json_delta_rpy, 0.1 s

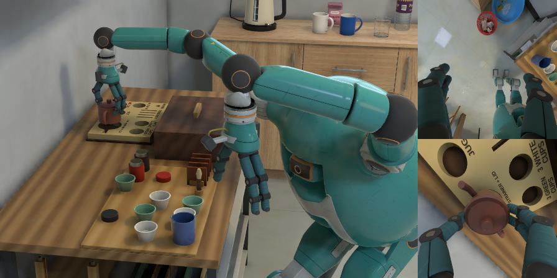R 382 -729 89, -1 0 -100, -34 94 0, 67, tips 0 -44 145, 12 40 147, -12 40 146. L 547 275 273, 0 0 -100, 0 -100 0, 126, tips 0 75 145, 12 -74 147, -12 -74 147. Base. Camera 1206 1230 876, -48 -78 -39, -85 53 0

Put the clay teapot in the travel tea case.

{"right": {"position": {"x": 1.2, "y": 1.1, "z": -1.0}, "grip": 0.42}}
